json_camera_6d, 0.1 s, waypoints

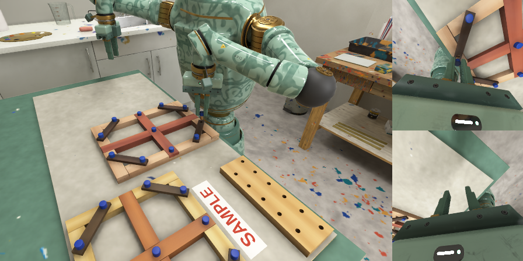R -343 -315 938, -2 80 60, 17 -59 79, 36. L 18 -60 710, -2 80 60, -99 -10 11, 13. Base. Camera 454, 1 -80 -60
{"right": {"position": [-0.343, -0.315, 0.938], "rotation": [-0.984, -0.121, 0.128, 0.175, -0.588, 0.790], "gripper": 0.036}, "left": {"position": [0.018, -0.060, 0.710], "rotation": [-0.149, 0.589, -0.795, -0.989, -0.101, 0.110], "gripper": 0.013}, "base": [0.000, 0.000, 0.000]}

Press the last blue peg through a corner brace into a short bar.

{"right": {"position": [-0.342, -0.315, 0.938], "rotation": [-0.986, -0.109, 0.124, 0.165, -0.591, 0.790], "gripper": 0.036}, "left": {"position": [0.019, -0.059, 0.708], "rotation": [-0.161, 0.588, -0.793, -0.987, -0.114, 0.116], "gripper": 0.000}, "base": [0.000, 0.000, 0.000]}
